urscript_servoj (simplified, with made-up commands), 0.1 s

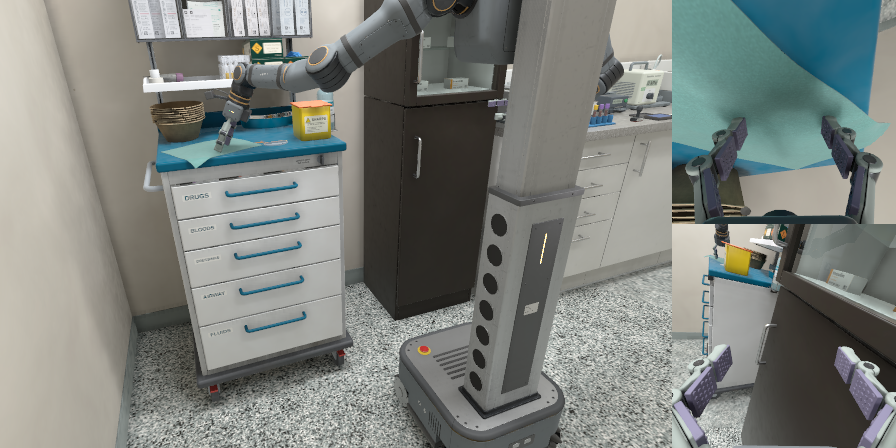R joints 2 42 61 133 -83 55, 477 -332 1024, 44 90 -7, 88 -41 26, 106. L joints 23 49 55 25 -70 -134, 494 695 995, 16 42 -89, -93 37 0, 81. Torso joints 871. Camera -858 805 1297, 86 -31 -41, -35 -94 -3
right: servoj([0.0272, 0.7247, 1.0577, 2.3222, -1.4542, 0.9590])
right: rq_move(0)
left: servoj([0.4033, 0.8620, 0.9639, 0.4437, -1.2179, -2.3355])
left: rq_move(60)
set_torso([0.871])

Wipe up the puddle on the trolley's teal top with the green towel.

right: servoj([0.0279, 0.7244, 1.0592, 2.3212, -1.4533, 0.9609])
left: servoj([0.5377, 0.7772, 0.8655, 0.3020, -1.3224, -2.1398])
left: rq_move(62)
